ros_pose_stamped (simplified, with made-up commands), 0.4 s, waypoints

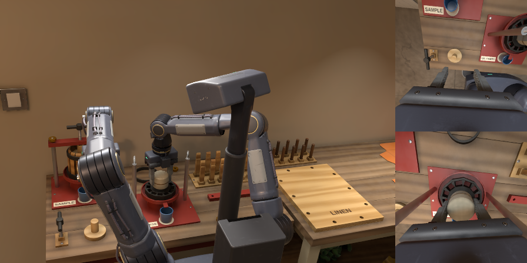R 431 66 115, 0 0 -100, 19 -98 0, 58. L 331 285 211, 0 0 -100, -1 -100 0, 62. Base. Camera -809 387 988, 83 -30 -46, -31 -95 7
right_pose: {position: {x: 0.4311, y: 0.0658, z: 0.1149}, orientation: {x: 0.996, y: 0.095, z: -0.001, w: 0.002}}
right_gripper: {position: 0.0577}
left_pose: {position: {x: 0.3313, y: 0.2853, z: 0.2115}, orientation: {x: 1.000, y: -0.005, z: -0.002, w: 0.001}}
left_gripper: {position: 0.0617}
base: {forward: 0.0000, left: 0.0000, turn_left: 0.000}

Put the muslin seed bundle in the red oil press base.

right_pose: {position: {x: 0.4305, y: 0.0653, z: 0.1081}, orientation: {x: 0.996, y: 0.090, z: -0.001, w: -0.001}}
right_gripper: {position: 0.0717}
left_pose: {position: {x: 0.3313, y: 0.2854, z: 0.2115}, orientation: {x: 1.000, y: -0.005, z: -0.002, w: 0.000}}
base: {forward: 0.0005, left: -0.0001, turn_left: 0.001}
